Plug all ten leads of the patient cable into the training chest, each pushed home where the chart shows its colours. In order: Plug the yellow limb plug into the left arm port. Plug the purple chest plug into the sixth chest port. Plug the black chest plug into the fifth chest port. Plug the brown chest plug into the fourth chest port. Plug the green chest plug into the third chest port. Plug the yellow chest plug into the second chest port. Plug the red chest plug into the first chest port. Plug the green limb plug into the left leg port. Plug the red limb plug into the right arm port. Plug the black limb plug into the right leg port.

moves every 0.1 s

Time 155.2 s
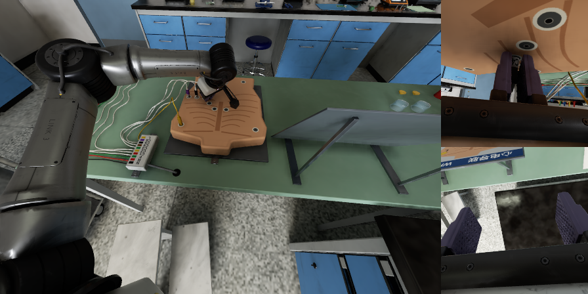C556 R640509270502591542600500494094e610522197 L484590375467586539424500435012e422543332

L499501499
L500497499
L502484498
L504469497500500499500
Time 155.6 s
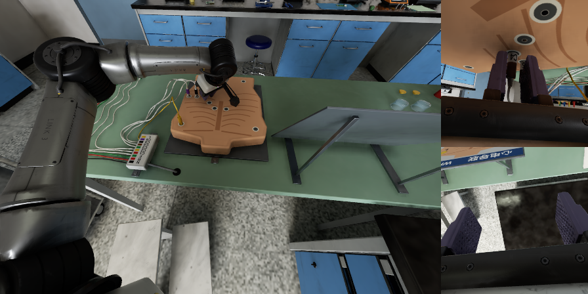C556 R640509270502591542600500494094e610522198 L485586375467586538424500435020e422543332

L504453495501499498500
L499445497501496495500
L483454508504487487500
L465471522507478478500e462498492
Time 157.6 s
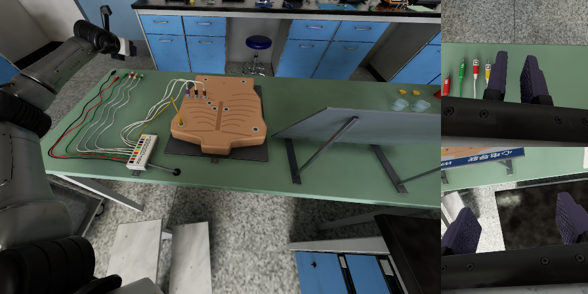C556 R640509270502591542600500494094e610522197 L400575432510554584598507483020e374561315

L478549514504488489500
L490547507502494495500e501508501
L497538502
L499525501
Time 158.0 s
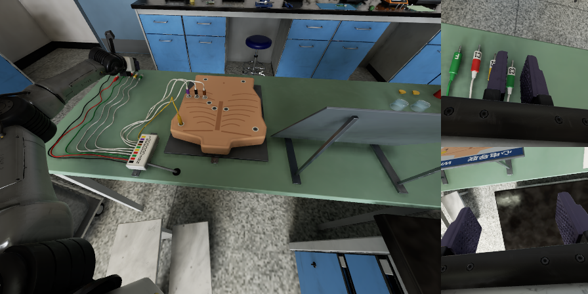C556 R640509270502591542600500494094e610522198 L395592435507550586600500492020e374565316

L500514500
hold
hold
hold
hold
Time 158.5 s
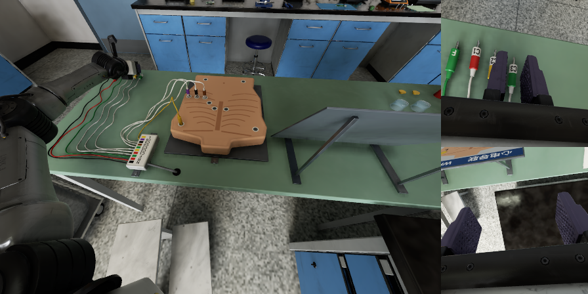C556 R640509270502591542600500494094e610522198 L395594435507550586600500492020e374566316

L502508500
L503516500
L503519500
L502517500
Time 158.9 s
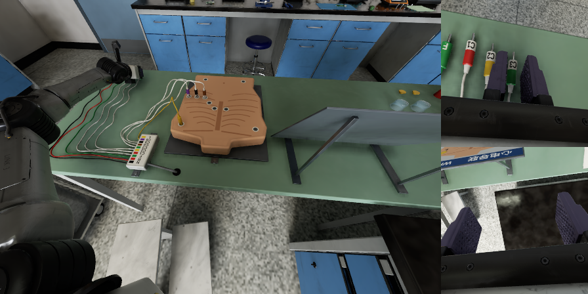C556 R640509270502591542600500494094e610522198 L396600435507550586600500492020e375568316

L501512500
L500508500500500500480
hold
hold
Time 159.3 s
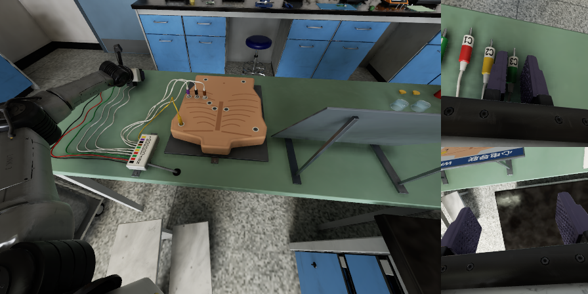C556 R640509270502591542600500494094e610522197 L397602435507550586600500492020e375568316

hold
hold
hold
L500500500
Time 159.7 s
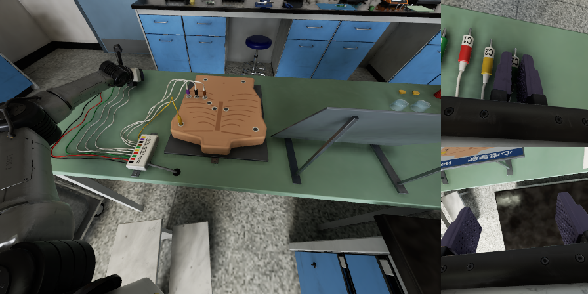C556 R640509270502591542600500494094e610522197 L397602435507550586600500491011e375568316

L501488499
L503472498
L507453495500501501500
L511442493500504504500
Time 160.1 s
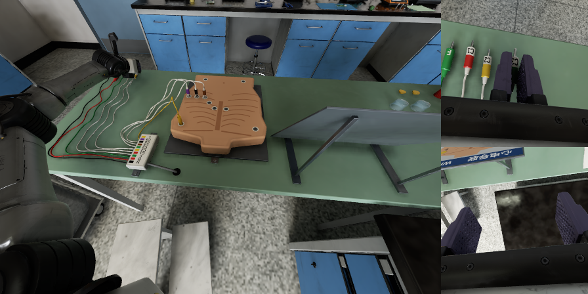C556 R640509270502591542600500494094e610522198 L399589434508550586600501490011e374566315

L520441486499510510500
L529447480499516516500
L539459473499522522500
L544472469498527527500e498490497
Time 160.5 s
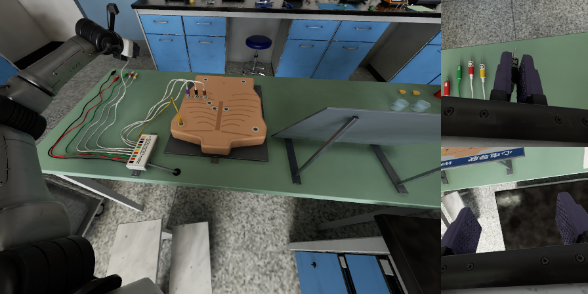C556 R640509270502591542600500494094e610522198 L411569425515554582591526466011e372562314

L547485467498529529500e500490499
L546493468498530529500
L546499468498530530500
L545500467498530530500
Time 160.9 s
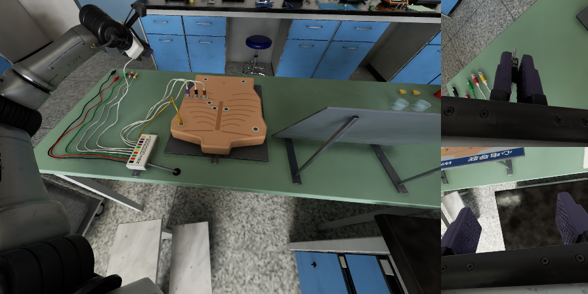C556 R640509270502591542600500494094e610522198 L430565411522564573552556435011e373558314

L545501467498530529500
L544501468498530529500
L545501468498530530500e517485510
L544501467498529530500e520482511
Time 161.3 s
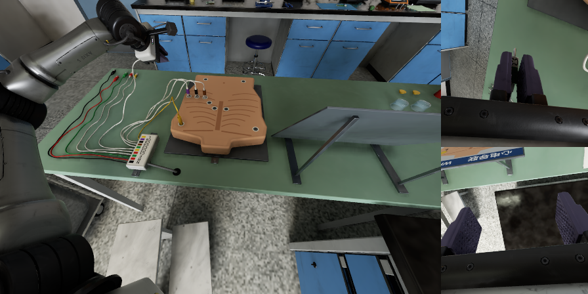C556 R640509270502591542600500494094e610522198 L448565398521575562495564424011e378554317

L543500467498529530500
L543500468498529529500
L543500468498529529500
L542499469498529529500
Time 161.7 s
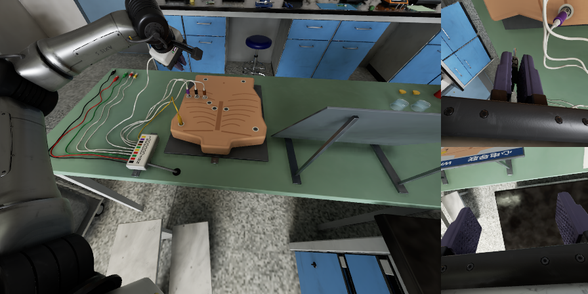C556 R640509270502591542600500494094e610522198 L465565384511584553440549436011e388547322

L541499469498529530500e536477511
L541501469498529529500e539476510
L541510469498528529500e540481509
L538521471498526527500e540490510
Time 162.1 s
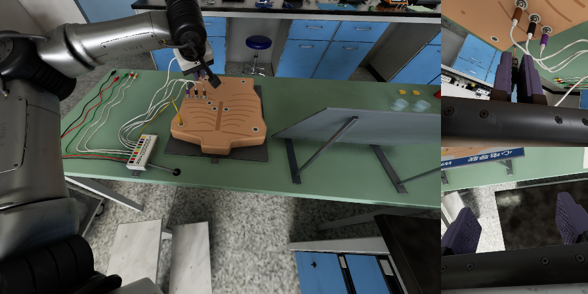C556 R640509270502591542600500494094e610522197 L482568371496587549406514468011e404538326

L528533479499519520500e529499508
L516539488499511511500
L506535495499505504500
L501524499
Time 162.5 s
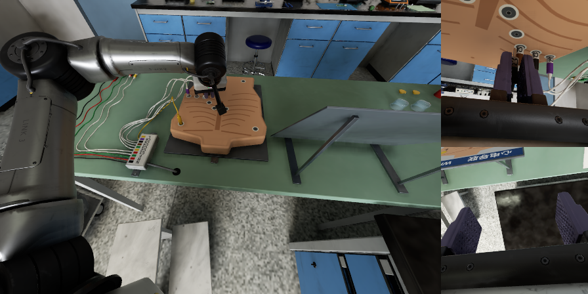C556 R640509270502591542600500494094e610522198 L488582367491586550402500482011e412540329

L499512500
L500505500
hold
hold
L500501501
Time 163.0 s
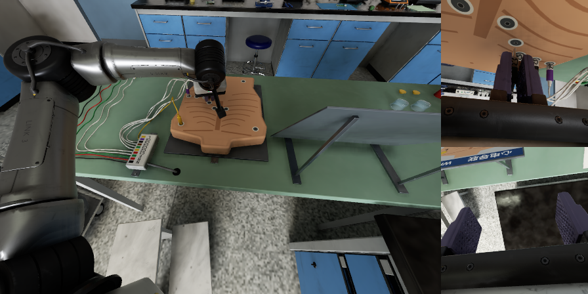C556 R640509270502591542600500494094e610522198 L488584367491587549402500482011e412541330

L500503501
L500506500
L500507499
L500508499
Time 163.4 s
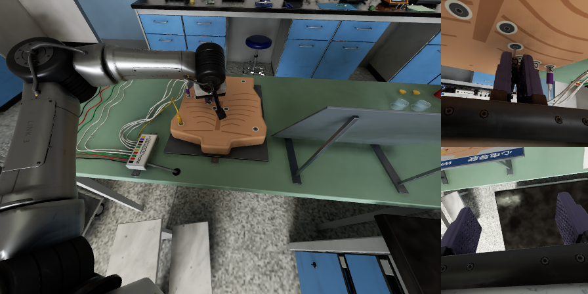C556 R640509270502591542600500494094e610522198 L488586367491586549402500482011e412542330

L500509500
L501510499
L501512499
L500511499
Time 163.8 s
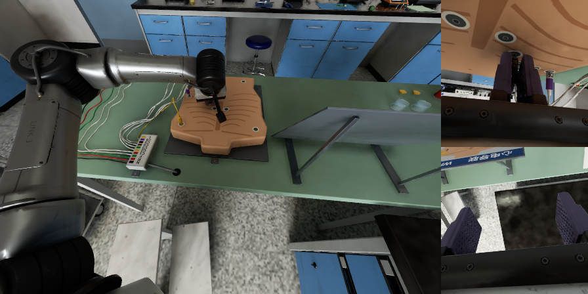C556 R640509270502591542600500494094e610522198 L488588367491586550402500482011e412543330

L500513498
hold
hold
L500505499498500500510
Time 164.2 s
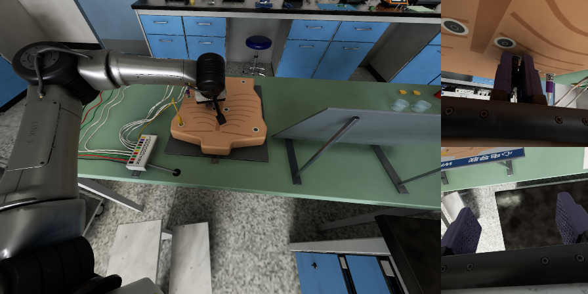C556 R640509270502591542600500494094e610522197 L488590366491586551402500482011e412544330

L500502499498500500509
L500501499
L500499498
L501486496
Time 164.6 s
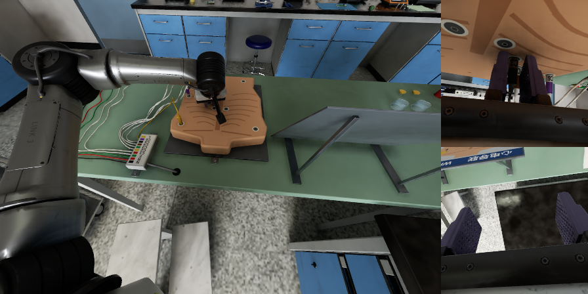C556 R640509270502591542600500494094e610522198 L488589366491586550402500482020e412544330

L501469495
L499451494500498498500e497477492
L493444496500495495500
L479454508501486486500
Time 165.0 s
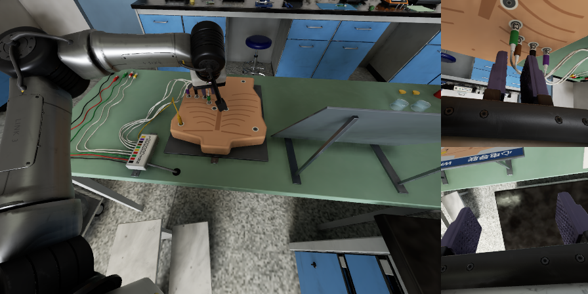C556 R640509270502591542600500494094e610522198 L487572364492587549402503479020e410537328

L463473523501477477500
L453489533502471472500
L451497536502470470500
L452502537502471470500
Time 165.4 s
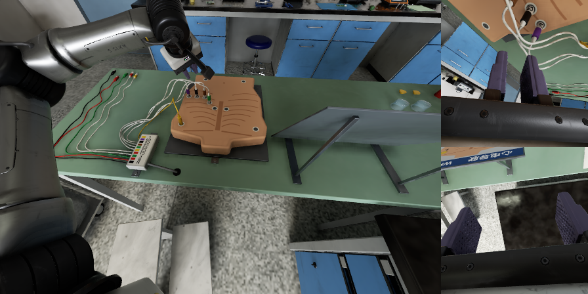C556 R640509270502591542600500494094e610522198 L471565376505586551424536446020e394543323

L453502537502471470500e462521485
L452502537502470471500e467518485
L451500538502470471500
L451501538502471470500
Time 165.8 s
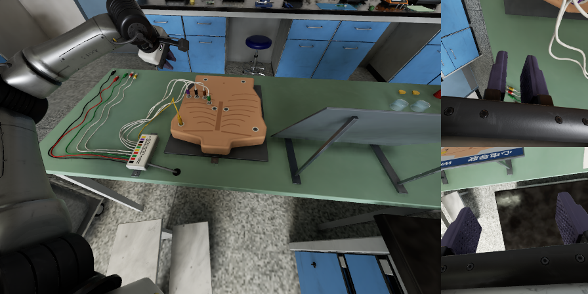C556 R640509270502591542600500494094e610523197 L451566391518580558473560425020e380552318

L451501538502471470500
L451500537502471471500
L451500537502470471500
L451500538502470471500
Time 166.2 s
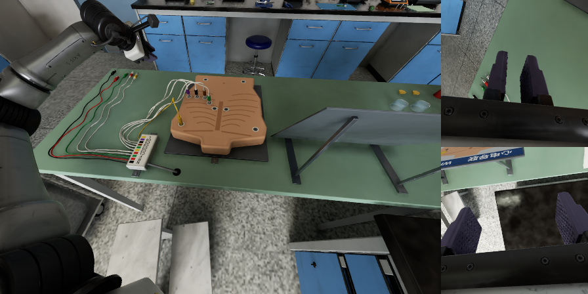C556 R640509270502591542600500494094e610523197 L431566407523569568532561427020e372558313

L450500538502470470500
L450500538503471471500
L450502537503470471500e501500501
L450507537502470471500
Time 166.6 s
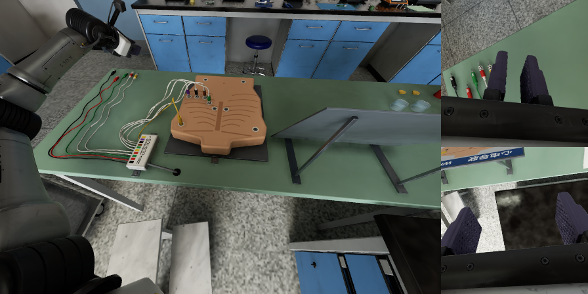C556 R640509270502591542600500494094e610523197 L410567422519558579580538453020e371560313

L451513536502471471500
L456530532502475475500
L465543526502480480500
L478550516501487488500
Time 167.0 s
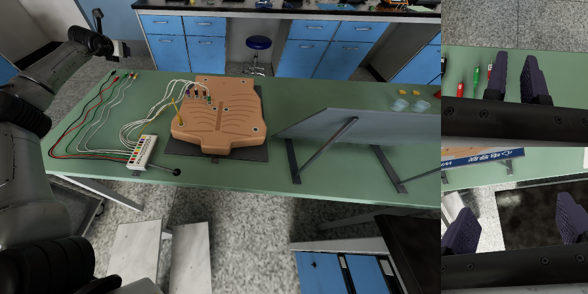C556 R640509270502591542600500494094e610523197 L391577436509551585599505487020e375562316

L490548508501493494500
L497538503
L499526501
L501513500
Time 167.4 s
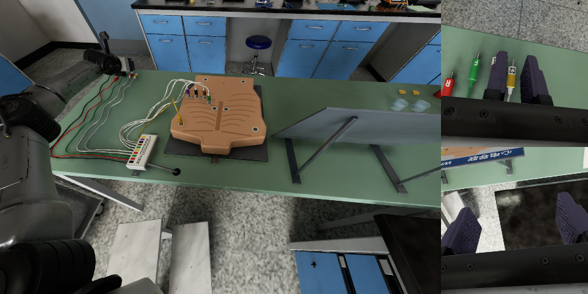C556 R640509270502591542600500494094e610522198 L388593438506550586600500493020e375567317

L501505500
hold
hold
L502508500
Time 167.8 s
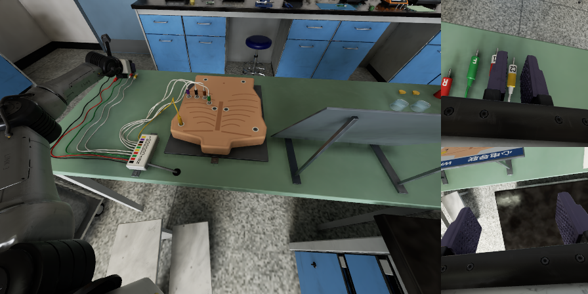C556 R640509270502591542600500494094e610523198 L388594438506550586600500493020e376567317

L503516500
L503520500
L502517499
L501512500
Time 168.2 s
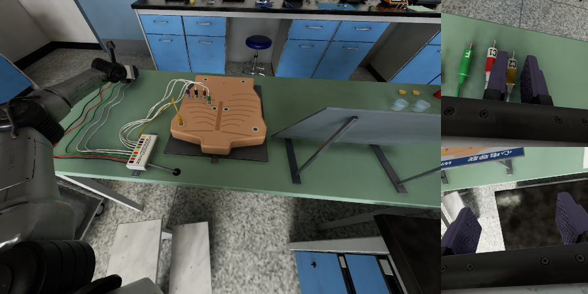C556 R640509270502591542600500494094e610523198 L389601438506550586600500493020e376569317

L500507500500500500480
hold
hold
hold
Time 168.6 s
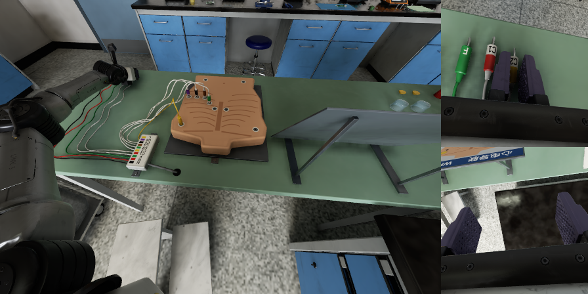C556 R640509270502591542600500494094e610523197 L389602437507550586600500492012e376569317

hold
hold
L501500500
L502487499
L503471498
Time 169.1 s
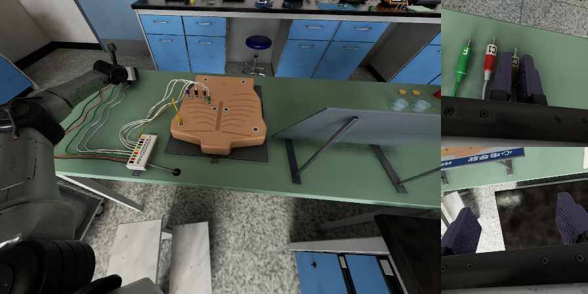C556 R640509270502591542600500494094e610523197 L390601437506550586600500493011e376569317

L506452495499502501500e495485495
L512441492499504504500e495481495
L521440486500509509500
L530447478499515515500
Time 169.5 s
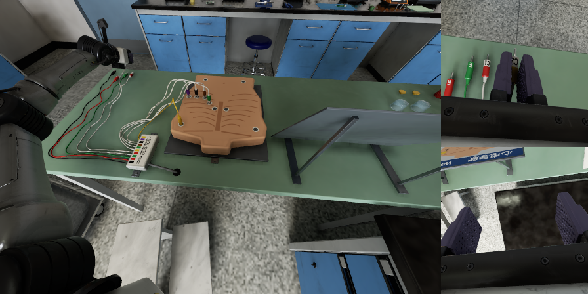C556 R640509270502591542600500494094e610523197 L395579434508551586599506486011e374563315

L541460470499521521500
L549472465498526526500
L552486463498529529500
L552494463498530529500
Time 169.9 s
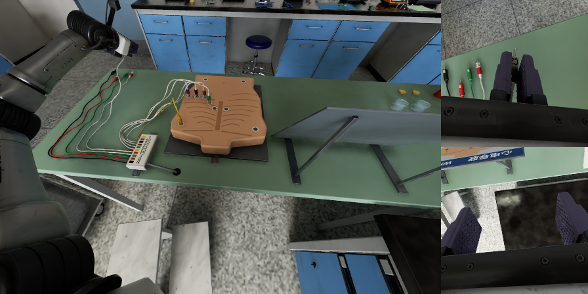C556 R640509270502591542600500494094e610522198 L413566420518557580581538455011e371560312

L553499462498530530500
L553500461498531530500e505491503
L552501462497530530500
L551501462497530530500
